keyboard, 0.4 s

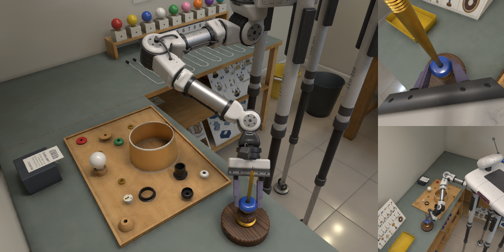R 144 665 506, -6 70 -71, -100 0 9, 49. Base. Camera 762, -2 61 79, 100 3 0

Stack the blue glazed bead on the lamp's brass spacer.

> a1 f6 x6
